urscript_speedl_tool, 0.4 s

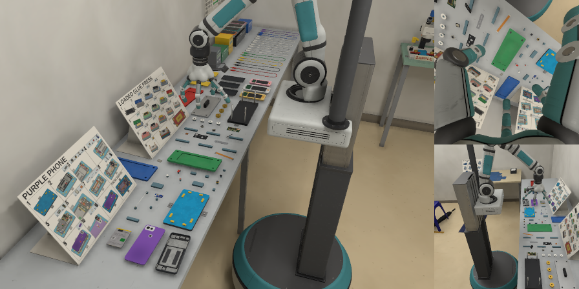R -60 708 1357, 0 100 1, -68 1 -73, 115, tips 0 -69 147, 113 -37 129, 37 51 147, -37 51 147, -113 -37 129. Base. Camera 1033, 0 57 82, 100 -1 0

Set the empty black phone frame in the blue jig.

speedl(in_tool([0.162, 0.238, -0.005, 0.00, 0.02, 0.58]), a=5)
rq_move(99)
set_thumb([0.000, 0.027, 0.000])
set_index([0.000, 0.000, 0.000])
set_middle([-0.004, -0.004, 0.000])
set_ring([0.004, -0.004, 0.000])
set_little([0.000, 0.000, 0.000])
set_base([0.000, 0.000, 0.000])
